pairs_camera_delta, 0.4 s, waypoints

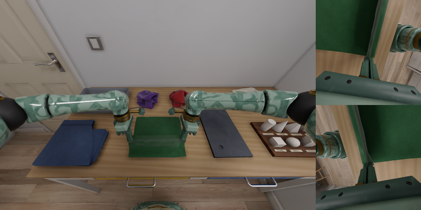R 124 160 538, -14 85 51, -1 -52 86, 2. L -135 160 536, 13 85 50, 0 51 -86, 2. Base. Head 0 46. Camera 598, 0 -70 -72

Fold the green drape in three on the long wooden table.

R: position x=+1 y=+0 z=+36 rotation rx=-3.0 ry=+0.4 rz=-0.8 grip=-2 | L: position x=-2 y=+1 z=+37 rotation rx=-3.0 ry=-0.6 rz=+0.6 grip=+2 | base forward=+0 left=+0 turn_left=+0.0
